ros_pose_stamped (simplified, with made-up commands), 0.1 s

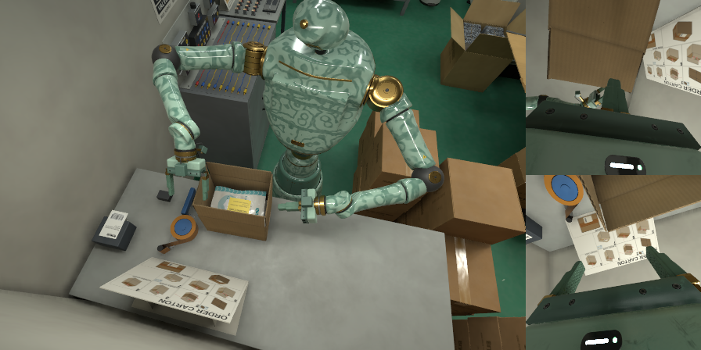R 580 -242 346, 62 21 -75, -21 97 10, 110. L 468 51 258, 30 -91 -30, 95 31 0, 0. Base. Camera 821 148 1148, -44 -21 -87, -40 92 -2
right_pose: {position: {x: 0.5797, y: -0.2416, z: 0.3460}, orientation: {x: -0.084, y: 0.932, z: 0.083, w: 0.342}}
right_gripper: {position: 0.1100}
left_pose: {position: {x: 0.4677, y: 0.0512, z: 0.2585}, orientation: {x: 0.473, y: 0.651, z: -0.346, w: 0.482}}
left_gripper: {position: 0.0000}
base: {forward: 0.0000, left: 0.0000, turn_left: 0.000}

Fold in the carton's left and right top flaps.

right_pose: {position: {x: 0.5597, y: -0.2341, z: 0.3333}, orientation: {x: -0.088, y: 0.971, z: 0.051, w: 0.215}}
left_pose: {position: {x: 0.4675, y: 0.0515, z: 0.2586}, orientation: {x: 0.473, y: 0.651, z: -0.346, w: 0.482}}
left_gripper: {position: 0.0003}
